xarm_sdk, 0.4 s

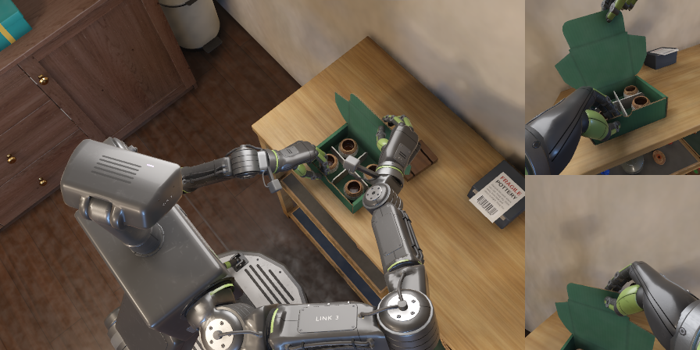R 583 -49 253, 31 70 -64, 90 1 44, 7, tips 15 36 124, 23 57 126, 6 58 125, -10 40 66, -21 39 60. L 441 24 61, 27 -42 -87, -95 -1 -30, 4, tips 15 -37 124, 24 -57 125, 6 -54 125, -10 -40 66, -21 -39 59. Base. Camera 129 -442 1450, 13 37 -92, 78 -61 -14
right.set_servo_cartesian([582.8, -49.0, 252.7, 145.7, -39.0, 113.7])
right.set_gripper_position(60)
right.move_thumb(14.8, 35.7, 124.2)
right.move_index(23.5, 56.9, 125.8)
right.move_middle(6.2, 58.0, 125.1)
right.move_ring(-10.0, 40.4, 65.9)
right.move_little(-21.0, 38.8, 59.6)
left.set_servo_cartesian([440.5, 24.4, 61.3, -161.0, -23.7, -97.3])
left.set_gripper_position(34)
left.move_thumb(14.8, -36.6, 124.1)
left.move_index(23.7, -56.7, 125.2)
left.move_middle(6.5, -54.2, 125.4)
left.move_ring(-10.1, -40.0, 65.9)
left.move_little(-21.2, -39.2, 59.3)
base.move(0.0, 0.0, 0.0)

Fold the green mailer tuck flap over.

right.set_servo_cartesian([578.8, -49.1, 251.9, 140.0, -36.9, 117.2])
right.set_gripper_position(0)
right.move_thumb(14.9, 38.6, 123.5)
right.move_index(23.5, 52.6, 124.9)
right.move_middle(6.2, 51.4, 125.2)
right.move_ring(-10.0, 40.4, 65.8)
right.move_little(-20.7, 38.7, 59.7)
left.set_servo_cartesian([440.1, 23.6, 61.7, -161.0, -23.7, -97.3])
left.set_gripper_position(0)
left.move_thumb(15.3, -43.0, 123.0)
left.move_index(23.7, -52.2, 125.2)
left.move_middle(6.2, -49.0, 124.1)
left.move_ring(-10.0, -39.9, 65.5)
left.move_little(-21.6, -39.2, 59.4)
base.move(0.1, 0.0, 0.0)
